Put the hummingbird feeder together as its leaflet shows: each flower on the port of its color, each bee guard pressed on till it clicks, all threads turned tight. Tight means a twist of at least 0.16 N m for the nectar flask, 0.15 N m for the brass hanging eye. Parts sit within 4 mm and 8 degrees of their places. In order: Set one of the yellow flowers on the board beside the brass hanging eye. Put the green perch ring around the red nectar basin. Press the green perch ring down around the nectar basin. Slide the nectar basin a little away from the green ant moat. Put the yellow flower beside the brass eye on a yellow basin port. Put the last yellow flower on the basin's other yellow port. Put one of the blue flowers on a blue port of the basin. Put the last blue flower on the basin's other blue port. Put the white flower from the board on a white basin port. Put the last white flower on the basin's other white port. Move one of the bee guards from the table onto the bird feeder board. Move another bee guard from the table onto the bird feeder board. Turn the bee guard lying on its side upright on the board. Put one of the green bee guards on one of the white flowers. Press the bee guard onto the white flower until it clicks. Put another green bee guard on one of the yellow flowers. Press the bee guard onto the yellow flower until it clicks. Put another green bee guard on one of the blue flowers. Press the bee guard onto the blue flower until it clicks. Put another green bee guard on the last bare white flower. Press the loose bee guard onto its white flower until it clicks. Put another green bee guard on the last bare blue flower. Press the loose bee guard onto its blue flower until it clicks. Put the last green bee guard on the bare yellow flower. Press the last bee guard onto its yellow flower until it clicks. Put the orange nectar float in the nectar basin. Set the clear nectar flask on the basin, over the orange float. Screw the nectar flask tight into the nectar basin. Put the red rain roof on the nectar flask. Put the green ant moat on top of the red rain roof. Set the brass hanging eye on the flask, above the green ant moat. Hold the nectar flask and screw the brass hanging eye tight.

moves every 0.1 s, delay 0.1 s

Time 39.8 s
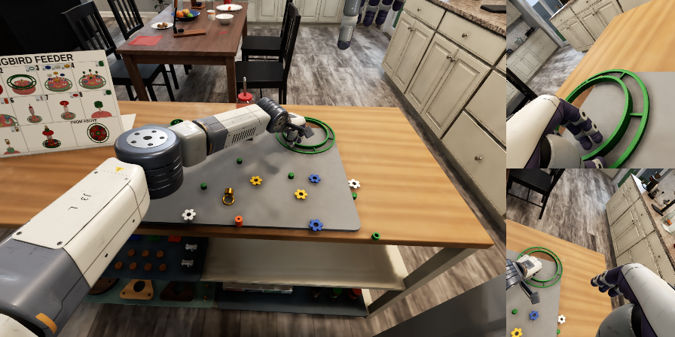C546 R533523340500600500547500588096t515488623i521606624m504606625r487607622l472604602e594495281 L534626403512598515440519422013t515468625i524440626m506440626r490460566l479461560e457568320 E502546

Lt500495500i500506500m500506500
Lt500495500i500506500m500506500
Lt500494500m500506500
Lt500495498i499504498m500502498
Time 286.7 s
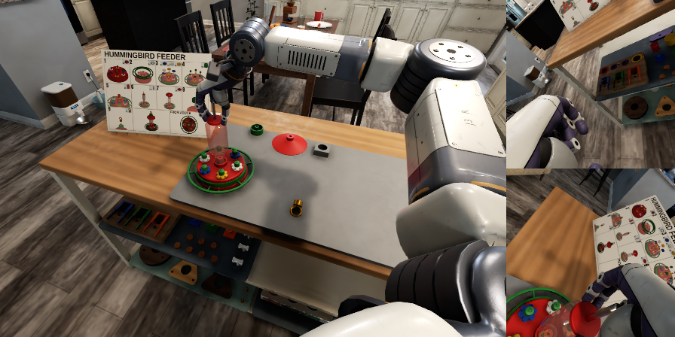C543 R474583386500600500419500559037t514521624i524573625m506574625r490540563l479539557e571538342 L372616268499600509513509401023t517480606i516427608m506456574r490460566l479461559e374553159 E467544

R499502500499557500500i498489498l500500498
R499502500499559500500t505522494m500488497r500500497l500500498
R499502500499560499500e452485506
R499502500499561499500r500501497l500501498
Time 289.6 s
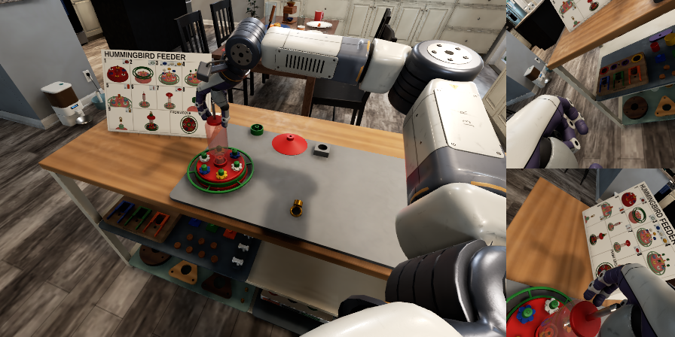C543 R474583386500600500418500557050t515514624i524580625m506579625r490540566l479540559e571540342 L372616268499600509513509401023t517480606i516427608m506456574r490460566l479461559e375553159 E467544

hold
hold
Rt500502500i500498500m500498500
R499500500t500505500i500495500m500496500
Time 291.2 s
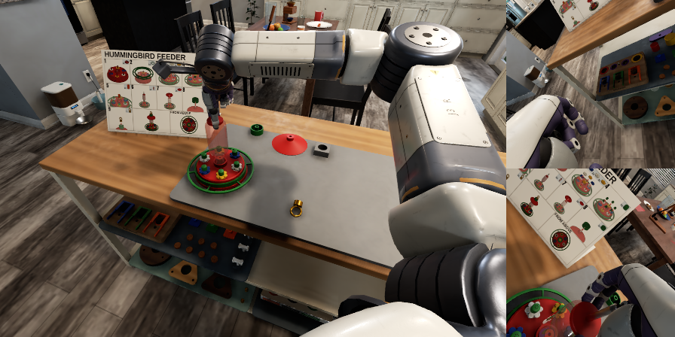C543 R474583386499600500490500600037t515521624i524572625m506573625r491540561l480539555e561533344 L372617268499600509513509401023t517480606i516427608m506456574r490460566l479461559e375553159 E467544

R500502500499545499500i498489498r499500497l500500498
R500502500499538500500m500490497e463497501
R500502500499533500500r500501498l500501498
R500502500499532500500
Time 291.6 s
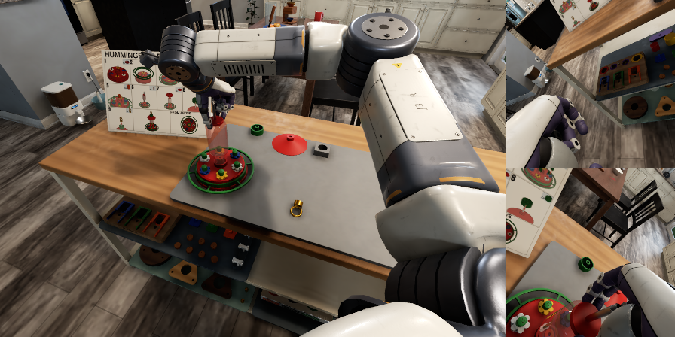C543 R474583386499600501550500587037t514521624i524572625m506573625r490540558l479539553e543530345 L372617268499600509513509401023t517480606i516427608m506456574r490460566l479461559e375553159 E467544

R500502499499532499500e469495497
R500502499499530500500r499501499l500501499e470490495
R501502499499521500500
R501502499499510500500t507521495r499501499l500501499
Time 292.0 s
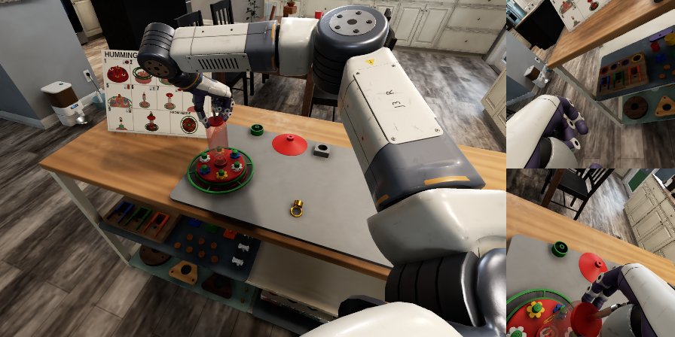C543 R474583386500600501577499564037t511521624i524572625m506574625r490541557l479541552e534529344 L373617268499600509513509401023t517480606i516427608m506456574r490460566l479461559e375553159 E467544

hold
Rt509521495r500501499
hold
R500502499499504500500e496496498
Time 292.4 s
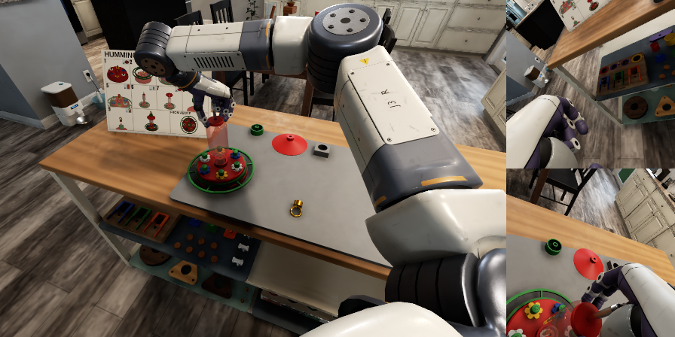C543 R474583386500600501579499561037t512521624i524572625m506574625r490542556l478541551e532528344 L372617268499600509513509401023t517480606i516427608m506456574r490460566l479461559e375553159 E467544

R500502499499511500500t510521495e489494496
R500502499499514500500e486493495
R500502499499510501500
hold
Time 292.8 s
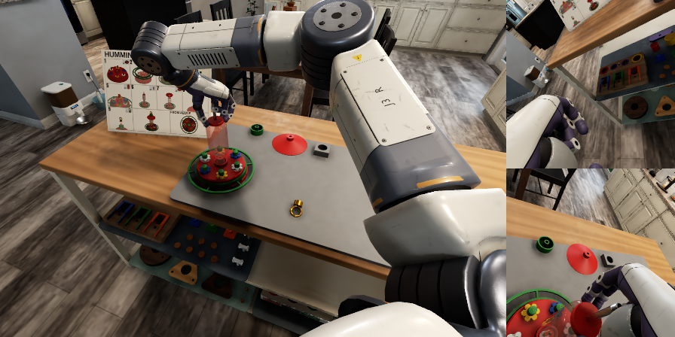C543 R474583386501600501586499551037t513521624i524572625m506574625r490542556l478541551e528526343 L372617268499600509513509401023t517480606i516427608m506456574r490460566l479461559e375553159 E467544

hold
R500501499499501500500t508517497i498491498m499491498
R499500499t503507499i499496499m500497499
R499499500t500499500i500501500m500501500
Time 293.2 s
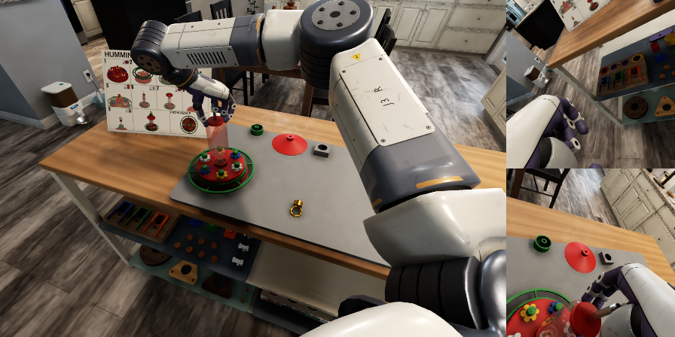C543 R474583386501600501587499549037t513521624i524573625m506573625r490542556l478541551e528526342 L372617268499600509513509401023t517480606i516427608m506456574r490460566l479461559e375553159 E467544

R499496500t500497500i500503500m500504500
R500486500t500495500i500504500m500505500e498487495
R500473500t502493500i500507500m500507500r500498503l501498502e497478491
R500464500t502495500m500503500r500498506l500498505e498477490
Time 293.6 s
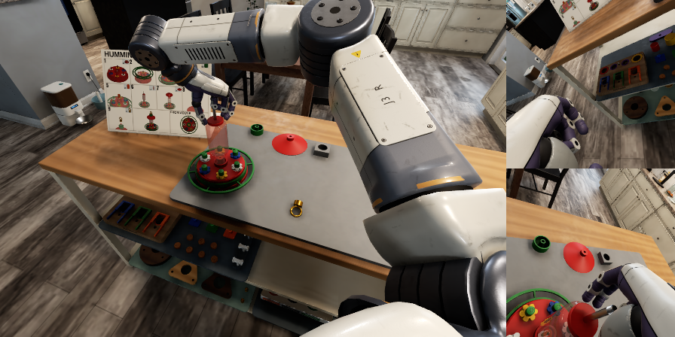C544 R474580386500600500587500549045t512517624i524576626m506578625r490542556l478541551e527524341 L372617268499600509513509401023t517480606i516427608m506456574r490460566l479461559e375553159 E467544

R501462500i499503500r500498506l500499504
R507464504500496500500r500500503l500499503
R517469511500490500500r500500502l500501503
R534481521500482500500r500500502
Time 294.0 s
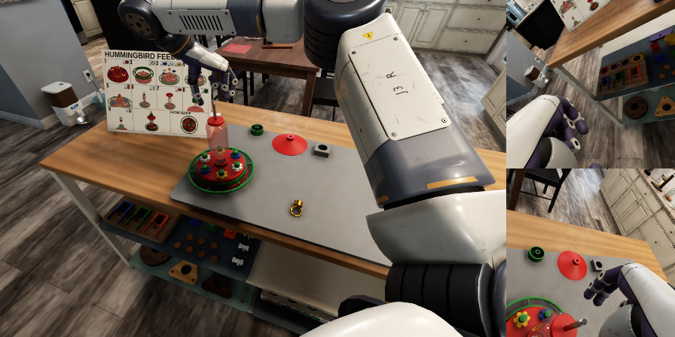C543 R477564387500600500585500553052t514513624i524581626m506580625r490540562l478539556e530515338 L373617268499600509513509401023t517480606i516427608m506456574r490460566l479461559e375553159 E467544

R547496528500476500500l500500503e557497503
R554511532500472500500r500500502e567508505
R553522532500471500500r500500502
R550530530500472500500r500500502l501500501
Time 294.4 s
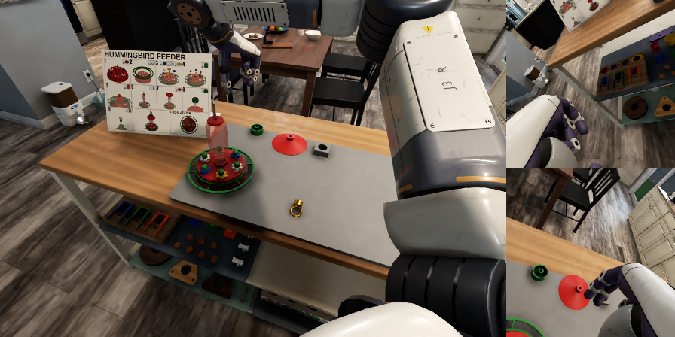C543 R493565397500600500565500576052t514513624i523581626m506580625r490540564l478539559e547515339 L372617268499600509513509401023t517480606i516427608m506456574r490460566l479461559e374553159 E467544

R547535529500472500500
R545539527501471500500
R544542527501471500500e551529491
R543545526501471500500
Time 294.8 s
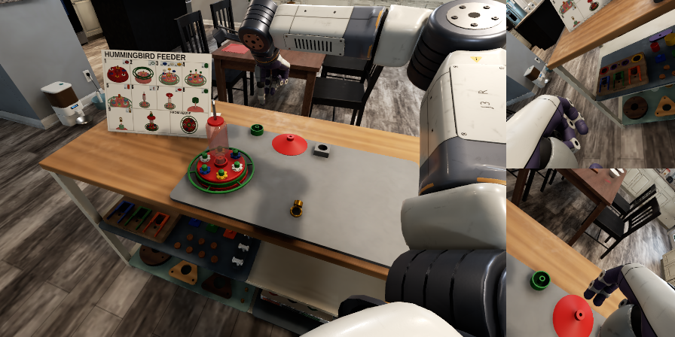C543 R511579408500600500532500595052t514513624i523581626m506580625r490540566l479539560e571526339 L372617268499600509513509401023t517480606i516427608m506456574r490460566l479461559e375553159 E467544

R540546525500472500500
R539548523500472500500
R537548523500472501500
R532545520501475501500
